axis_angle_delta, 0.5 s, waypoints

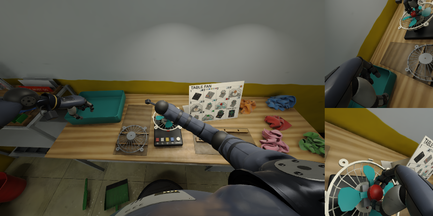R 541 -143 146, -2 0 -100, 75 -67 -2, 30, tips 14 24 124, 24 69 125, 6 69 124, -10 43 56, -22 42 51. L 530 298 305, 6 6 -100, -68 74 0, 26, tips 15 -19 124, 15 -76 125, 6 -44 74, -10 -40 66, -21 -39 60. Camera 124 -16 752, 62 -13 -77, -21 -98 0

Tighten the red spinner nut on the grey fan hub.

right position: 0.3 0.1 0.2; rotation: 0.00 0.00 1.00 27.8; gripper: 4.2; thumb: 0.0 -0.9 0.0; index: 0.0 0.8 0.0; middle: 0.0 1.0 0.0; ring: 0.0 -0.1 0.0; little: 0.1 -0.1 0.1
left position: 0.1 0.0 -0.1; rotation: 0.12 0.89 0.45 0.1; gripper: 2.6; thumb: 0.0 0.0 0.0; index: 0.0 0.0 0.0; middle: 0.0 0.0 0.0; ring: 0.0 0.0 0.0; little: 0.0 0.0 0.0
